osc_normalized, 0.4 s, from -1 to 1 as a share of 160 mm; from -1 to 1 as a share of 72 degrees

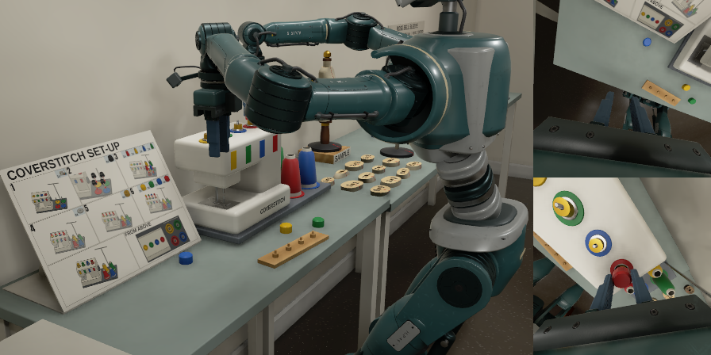R 558 -70 278, 1 0 -100, 91 -42 1, 31. L 356 355 300, 0 -1 -100, 16 -99 1, 30. Base. Camera -335 1295 599, 50 -81 -30, -85 -53 0

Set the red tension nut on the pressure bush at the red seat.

[0.000, 0.000, 0.000, 0.002, -0.001, 0.001, 0.17, 0.000, 0.000, 0.000, 0.000, 0.000, 0.000, 0.46, 0.000, 0.000, 0.000]
